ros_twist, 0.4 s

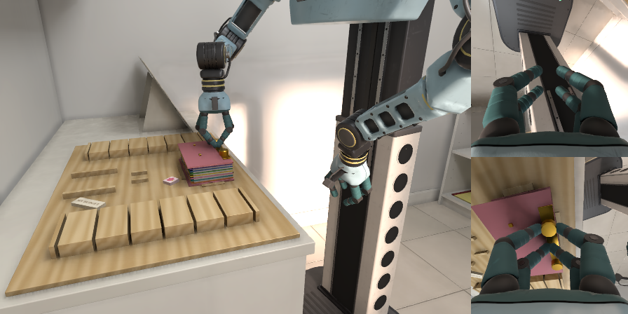R 327 -145 876, 1 6 -100, -93 36 1, 16, tips 18 -17 129, 19 15 130, -19 5 130, -19 -4 130. L 74 86 760, -31 -35 -88, 22 -93 29, 19, tips 19 18 131, 19 -18 131, -19 -18 131, -19 18 131. Base. Camera 666 633 1140, -43 -84 -34, -89 46 -2

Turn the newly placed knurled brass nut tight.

right_twist: {linear: {x: 0.009, y: -0.005, z: 0.001}, angular: {x: 0.00, y: -0.01, z: -0.52}}
right_gripper: {position: 0.001}
right_thumb: {thumb_x: 0.000, thumb_y: 0.000, thumb_z: 0.000}
right_index: {index_x: 0.000, index_y: 0.000, index_z: 0.000}
right_middle: {middle_x: 0.000, middle_y: 0.000, middle_z: 0.000}
right_ring: {ring_x: 0.000, ring_y: 0.000, ring_z: 0.000}
left_twist: {linear: {x: 0.000, y: 0.000, z: 0.000}, angular: {x: 0.00, y: 0.00, z: 0.00}}
left_gripper: {position: 0.020}
left_thumb: {thumb_x: 0.000, thumb_y: 0.000, thumb_z: 0.000}
left_index: {index_x: 0.000, index_y: 0.000, index_z: 0.000}
left_middle: {middle_x: 0.000, middle_y: 0.000, middle_z: 0.000}
left_ring: {ring_x: 0.000, ring_y: 0.000, ring_z: 0.000}
cmd_vel: {linear: {x: 0.000, y: 0.000}, angular: {z: 0.000}}
